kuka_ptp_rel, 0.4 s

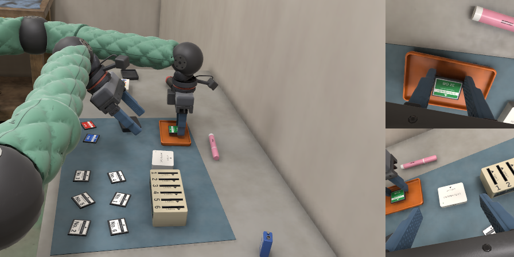R joints 95 16 -91 102 -131 94 -85, 825 119 121, 70 -12 -70, -17 -98 0, 88. L joints 86 35 -82 73 84 -94 31, 965 250 26, 1 0 -100, -11 -99 0, 42. Torso joints 541. Camera 732 -726 567, 24 85 -47, 97 -21 10

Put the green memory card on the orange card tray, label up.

L: PTP_REL {A1 -0.47, A2 0.04, A3 0.09, A4 -0.02, A5 -0.03, A6 0.33, A7 -0.07}
L: GRIP(32.3)
